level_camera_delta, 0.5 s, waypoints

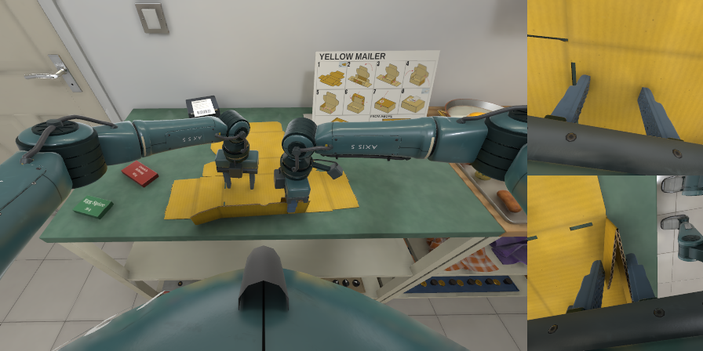R 69 466 328, 0 100 0, 8 0 -100, 28. L -70 508 425, 0 100 0, 100 0 -5, 60. Base. Head 0 48. Camera 523, 0 74 67, 100 0 0

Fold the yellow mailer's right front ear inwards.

R501468504500500500502 L500514500500501500500 B500500500 E500499
